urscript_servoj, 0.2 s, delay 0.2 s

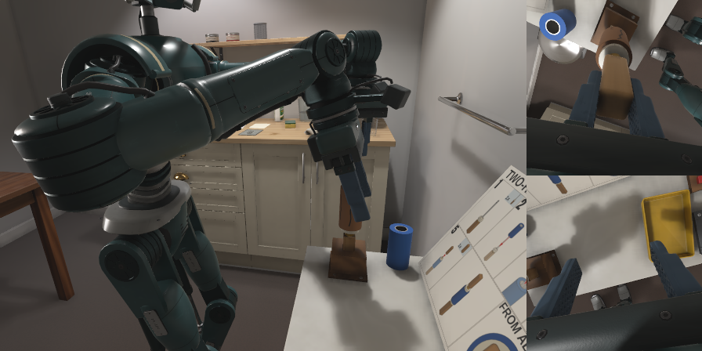R joints 72 68 -62 118 -107 93 58, 455 -320 1092, 33 -7 -94, -22 -98 0, 72. L joints 91 -2 -81 67 -92 99 163, 484 -70 1099, -1 0 -100, -100 -8 1, 27. Torso joints 478. Base. Camera 365 -767 1291, -11 94 -34, 99 10 -4
servoj([1.2553, 1.1917, -1.0802, 2.0646, -1.8750, 1.6220, 1.0201]) # right
rq_move(88) # right
servoj([1.5942, -0.0308, -1.4156, 1.1720, -1.6036, 1.7244, 2.8526]) # left
rq_move(192) # left
set_torso([0.478])
set_base([0.000, 0.000, 0.0000])

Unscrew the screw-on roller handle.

servoj([1.5976, -0.0330, -1.4147, 1.1683, -1.6018, 1.7271, 2.8392]) # left
rq_move(153) # left
